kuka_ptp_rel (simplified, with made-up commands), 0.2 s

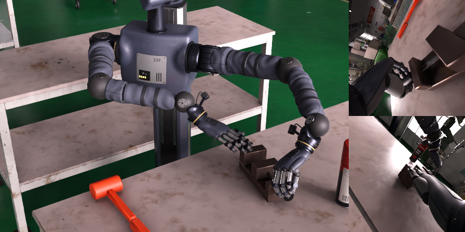R joints 87 -20 -94 75 -113 37 -149, 378 368 39, 0 27 -96, 24 93 26, 30, tips 56 104 74, 27 145 95, 4 153 102, -18 144 98, -40 123 85. L joints -63 107 47 56 148 -54 -92, 575 606 56, 31 14 -94, -67 74 -11, 25, tips 14 -29 123, 21 -68 126, 4 -70 126, -13 -61 122, -28 -63 109. Torso joints 600. Camera 1953 729 1064, -83 -29 -48, -32 95 -2

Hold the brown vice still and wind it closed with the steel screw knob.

R: PTP_REL {A1 -0.02, A2 -0.06, A3 -0.01, A4 -0.08, A5 0.04, A6 -0.01, A7 -0.06}
R: GRIP(27.6)
L: PTP_REL {A1 -2.24, A2 -0.87, A3 1.78, A4 -1.03, A5 4.54, A6 -0.38, A7 -3.22}
L: GRIP(12.0)
L: SET_thumb({thumb_x -3.9, thumb_y 19.2, thumb_z 7.0})
L: SET_index({index_x 0.9, index_y -13.7, index_z 4.1})
L: SET_middle({middle_x -0.3, middle_y -9.7, middle_z 3.1})
